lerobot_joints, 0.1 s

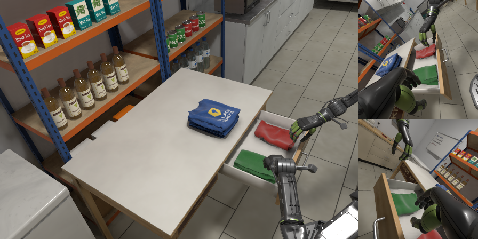R joints 42 78 -69 140 32 -28 39, 360 -155 872, 25 24 -94, 67 66 35, 31, tips 15 24 124, 21 70 125, 4 70 125, -12 70 121, -28 72 110. L joints 55 63 -57 132 77 -59 2, 371 131 912, 5 -7 -100, -47 88 -9, 40, tips 14 -20 125, 21 -75 125, 4 -74 125, -13 -75 122, -28 -77 110. Torso joints 375. Base. Camera 206 924 1872, 49 -59 -64, -82 -57 -10
{"right_j1.pos": 42.3, "right_j2.pos": 78.4, "right_j3.pos": -69.1, "right_j4.pos": 139.8, "right_j5.pos": 31.8, "right_j6.pos": -28.2, "right_j7.pos": 38.5, "right_grip.pos": 32, "right_thumb_x.pos": 14.7, "right_thumb_y.pos": 24.1, "right_thumb_z.pos": 124.1, "right_index_x.pos": 21.1, "right_index_y.pos": 69.7, "right_index_z.pos": 125.4, "right_middle_x.pos": 3.7, "right_middle_y.pos": 69.7, "right_middle_z.pos": 125.1, "right_ring_x.pos": -12.2, "right_ring_y.pos": 69.8, "right_ring_z.pos": 121.4, "right_little_x.pos": -27.6, "right_little_y.pos": 72.1, "right_little_z.pos": 109.5, "left_j1.pos": 54.5, "left_j2.pos": 62.7, "left_j3.pos": -57.3, "left_j4.pos": 131.5, "left_j5.pos": 77.0, "left_j6.pos": -58.5, "left_j7.pos": 1.6, "left_grip.pos": 42, "left_thumb_x.pos": 14.4, "left_thumb_y.pos": -19.6, "left_thumb_z.pos": 124.7, "left_index_x.pos": 21.0, "left_index_y.pos": -74.7, "left_index_z.pos": 125.3, "left_middle_x.pos": 4.2, "left_middle_y.pos": -74.5, "left_middle_z.pos": 125.5, "left_ring_x.pos": -12.6, "left_ring_y.pos": -74.7, "left_ring_z.pos": 121.6, "left_little_x.pos": -27.8, "left_little_y.pos": -76.6, "left_little_z.pos": 109.5, "t1.pos": 374.9, "forward.pos": 0.0, "left.pos": 0.0, "turn_left.pos": 0.0}

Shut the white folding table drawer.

{"right_j1.pos": 36.5, "right_j2.pos": 80.2, "right_j3.pos": -67.6, "right_j4.pos": 140.2, "right_j5.pos": 21.6, "right_j6.pos": -24.8, "right_j7.pos": 45.7, "right_grip.pos": 38, "right_thumb_x.pos": 14.8, "right_thumb_y.pos": 21.1, "right_thumb_z.pos": 124.0, "right_index_x.pos": 21.1, "right_index_y.pos": 72.5, "right_index_z.pos": 125.4, "right_middle_x.pos": 3.8, "right_middle_y.pos": 72.4, "right_middle_z.pos": 125.1, "right_ring_x.pos": -12.2, "right_ring_y.pos": 72.4, "right_ring_z.pos": 121.3, "right_little_x.pos": -27.6, "right_little_y.pos": 74.7, "right_little_z.pos": 109.4, "left_j1.pos": 54.7, "left_j2.pos": 62.7, "left_j3.pos": -57.2, "left_j4.pos": 131.6, "left_j5.pos": 77.3, "left_j6.pos": -58.7, "left_j7.pos": 1.7, "left_grip.pos": 42, "left_thumb_x.pos": 14.5, "left_thumb_y.pos": -19.6, "left_thumb_z.pos": 124.7, "left_index_x.pos": 21.0, "left_index_y.pos": -74.2, "left_index_z.pos": 125.7, "left_middle_x.pos": 4.2, "left_middle_y.pos": -74.6, "left_middle_z.pos": 125.4, "left_ring_x.pos": -12.6, "left_ring_y.pos": -74.3, "left_ring_z.pos": 121.3, "left_little_x.pos": -27.7, "left_little_y.pos": -76.3, "left_little_z.pos": 109.4, "t1.pos": 374.5, "forward.pos": 0.0, "left.pos": 0.0, "turn_left.pos": 0.0}
